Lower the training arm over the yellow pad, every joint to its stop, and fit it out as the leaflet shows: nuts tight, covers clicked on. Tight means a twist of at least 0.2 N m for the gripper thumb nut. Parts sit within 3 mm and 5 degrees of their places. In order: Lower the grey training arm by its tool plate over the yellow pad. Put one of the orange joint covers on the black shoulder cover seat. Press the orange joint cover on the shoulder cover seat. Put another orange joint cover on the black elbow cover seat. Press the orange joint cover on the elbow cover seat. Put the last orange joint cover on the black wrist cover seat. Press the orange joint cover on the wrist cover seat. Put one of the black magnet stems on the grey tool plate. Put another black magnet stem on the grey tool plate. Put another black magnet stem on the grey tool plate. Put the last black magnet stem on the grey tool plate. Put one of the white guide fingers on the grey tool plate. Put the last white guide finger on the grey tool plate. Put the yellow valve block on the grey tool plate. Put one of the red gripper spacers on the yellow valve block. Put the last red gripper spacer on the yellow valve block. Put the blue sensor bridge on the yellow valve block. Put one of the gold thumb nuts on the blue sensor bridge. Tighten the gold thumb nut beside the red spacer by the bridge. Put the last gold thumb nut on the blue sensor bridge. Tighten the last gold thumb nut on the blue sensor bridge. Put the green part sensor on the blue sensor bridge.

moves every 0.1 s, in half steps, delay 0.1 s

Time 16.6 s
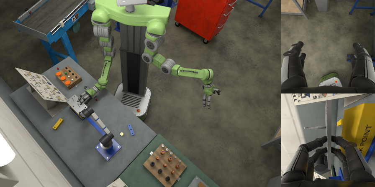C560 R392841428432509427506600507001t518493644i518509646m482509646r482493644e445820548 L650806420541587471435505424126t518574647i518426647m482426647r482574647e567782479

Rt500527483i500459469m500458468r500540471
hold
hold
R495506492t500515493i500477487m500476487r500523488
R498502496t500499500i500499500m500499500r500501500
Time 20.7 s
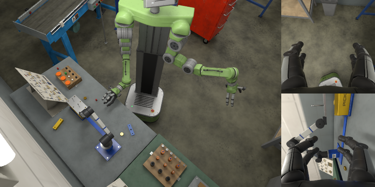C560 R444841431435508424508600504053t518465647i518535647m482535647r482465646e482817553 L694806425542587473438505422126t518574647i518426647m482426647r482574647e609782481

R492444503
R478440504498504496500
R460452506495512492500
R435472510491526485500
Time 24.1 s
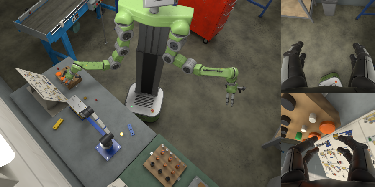C560 R349843486436577498503500400053t518466647i518535647m482535647r482465646e458817515 L694806425542587473438505422126t518574647i518426647m482426647r482574647e609782481

hold
hold
hold
R501508506500502500500
R501518508500502502500
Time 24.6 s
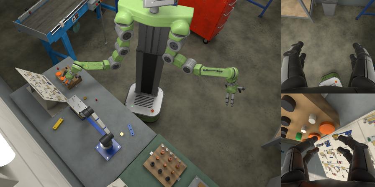C560 R349844486436577498503500400053t518466647i518535647m482535647r482465646e458817515 L694806425542587473438505422126t518574647i518426647m482426647r482574647e609782481

R501524506
R500524502
R500520502
R500512502
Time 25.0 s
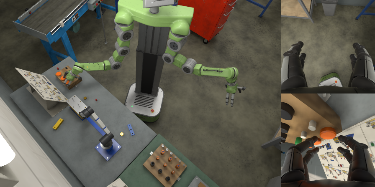C560 R350849487436576499502500400053t518466647i518535647m482535647r482465646e459817516 L694806425542587473438505422126t518574647i518426647m482426647r482574647e609782481

R500506502
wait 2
R500498502
Rt500503500i500497500m500497500r500502500
R500500502t500508500i500492500m500492500r500508500
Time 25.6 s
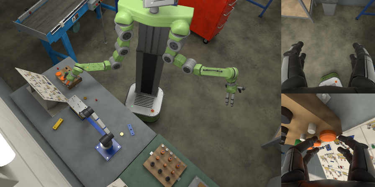C560 R350850487435576499502500400053t518466647i518535647m482535647r482465646e460818516 L694806425542587473438505422126t518574647i518426647m482426647r482574647e609782481

Rt500512500i500488500m500488500r500512500
R500502502t500512500i500488500m500488500r500512500
Rt500499500i500500499m500489500r500511500
Rt500505498i500491498m500496499r500503499
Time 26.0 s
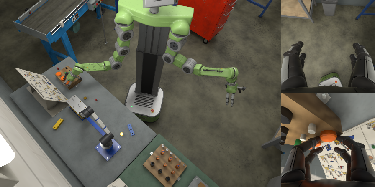C560 R350850487435576499502500400040t518473648i518529648m482523647r482477646e460818516 L694806425542587473438505422126t518574647i518426647m482426647r482574647e609782481

Rt500511496i500483495m500491496r500508496
Rt500516495i500477493m500487494r500513494
R500498502
R500492502t500517495i500476493m500492497r500508497
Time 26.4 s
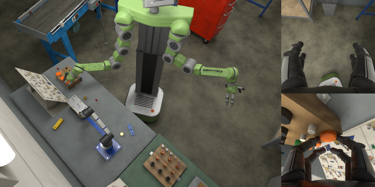C560 R350850487435576499502500400039t518473647i518528647m482511642r482488642e460818516 L694806425542587473438505422126t518574647i518426647m482426647r482574647e609782481

R500480502500498498500r500503499
R504458498502492500500r500501500
R509438489506482501500
R529432465514464501500
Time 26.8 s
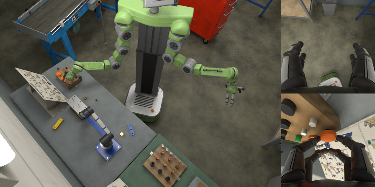C560 R350844486436576497506502400038t518474647i518528647m482507641r482492641e459817516 L694806425542587473438505422126t518574647i518426647m482426647r482574647e609782481

R548436439520450500500
R563446422522444502500
R570454411524440504500
R571460407525438506500
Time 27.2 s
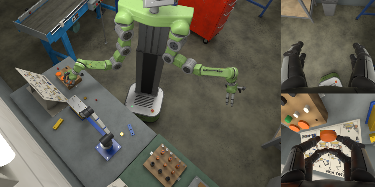C560 R361831471438577485542517411038t518474647i518528647m482507641r482492641e461817514 L694806425542587473438505422126t518574647i518426647m482426647r482574647e609782481

R571462405523438510500
R571464405521438512500
R573466405521438514500e508500481
R573470405520438516500e508500479
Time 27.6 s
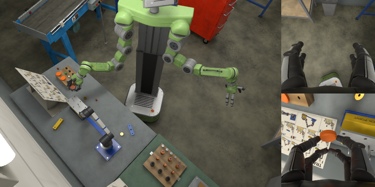C560 R377823450441576471574535442038t518474647i518528647m482507641r482492641e464816510 L694806425542587473438505422126t518574647i518426647m482426647r482574647e609782481

R573474403518438518500e508498479
R573478405518438520500e510496479
R577482406518440522500e512496479
R582482410516442525500e514498481
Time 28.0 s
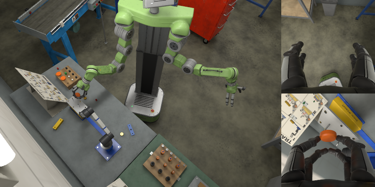C560 R393818429447573457584553486038t518474647i518528647m482507641r482492641e466816506 L694806425542587473438505422126t518574647i518426647m482426647r482574647e609783481

R586482413515442527500e516498482
R591482419513442529500e519498486
R595484425513442531500e521500488
R600490428513444533500e523502492
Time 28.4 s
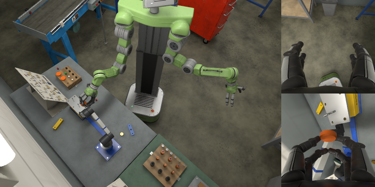C560 R413814409453568444568568527038t518474647i518528647m482507641r482492641e470815502 L694806425542587473438505422126t518574647i518426647m482426647r482574647e609783481

R602496432511444535500e526502494
R604500434509446535500e526504498
R604504436508446537500e526504498
R607508438506448540500e524504498
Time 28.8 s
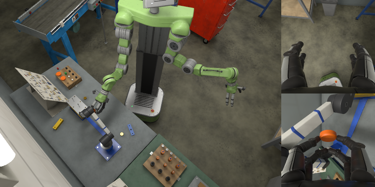C560 R433813396460563434536577552038t518474647i518528647m482507641r482492641e475815499 L694806425542587473438505422126t518574647i518426647m482426647r482574647e609783481

R605512440506448542500e524502498
R605516440504450544500e524502494
R603518440502452544500e523500492
R592522437500454542500e519498484
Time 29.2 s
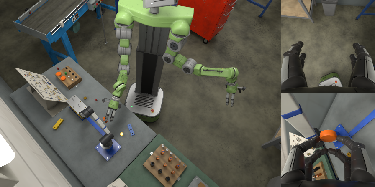C560 R459816380469555422482577561038t518474647i518528647m482507641r482492641e481815498 L694806425542587473438505422126t518574647i518426647m482426647r482574647e609783481

R572528433500460540500e514496477
R538528440499472528500e507494473
R510524453500482516500e500492476
R495516472499492506500e498494484
